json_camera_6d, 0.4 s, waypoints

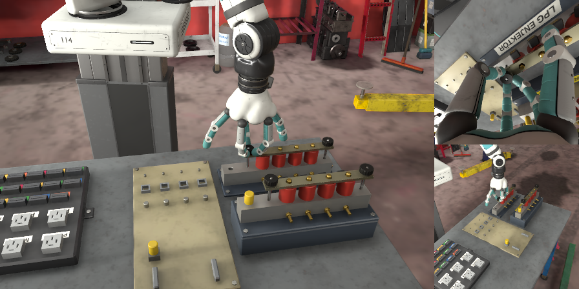R 70 6 887, -1 81 58, 17 57 -80, 18, tips 0 -17 145, 89 -29 145, 12 12 146, -9 15 146, -89 -29 145. Camera 1477, 1 -82 -58
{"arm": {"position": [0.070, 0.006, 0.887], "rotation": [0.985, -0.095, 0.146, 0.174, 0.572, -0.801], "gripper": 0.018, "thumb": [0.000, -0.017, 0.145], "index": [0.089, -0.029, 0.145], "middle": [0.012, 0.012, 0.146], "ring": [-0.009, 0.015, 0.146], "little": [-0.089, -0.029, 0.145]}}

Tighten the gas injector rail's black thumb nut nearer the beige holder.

{"arm": {"position": [0.072, 0.006, 0.886], "rotation": [0.979, 0.121, -0.164, -0.204, 0.567, -0.798], "gripper": 0.002, "thumb": [0.001, 0.012, 0.123], "index": [0.089, -0.029, 0.145], "middle": [-0.011, -0.003, 0.128], "ring": [0.003, -0.012, 0.126], "little": [-0.088, -0.028, 0.145]}}
